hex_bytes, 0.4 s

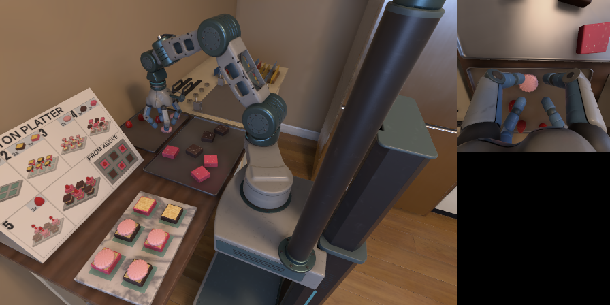R -242 591 854, 1 100 0, -91 0 -41, 54, tips 0 -36 158, 36 0 157, 0 37 157, -36 0 157. Base. Camera 645, 3 66 75, 100 -5 0

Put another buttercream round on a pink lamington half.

76D7D98177FA7FC811A96800800800800800800800800800800800800800800800
